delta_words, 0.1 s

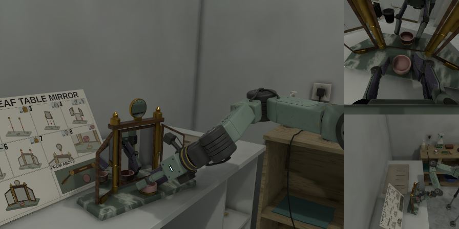R -41 376 888, -65 60 46, 58 0 82, 59. Base. Camera 428, 1 21 98, 100 -5 0

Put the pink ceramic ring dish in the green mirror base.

R right 6 up 17 near 5 B500500500
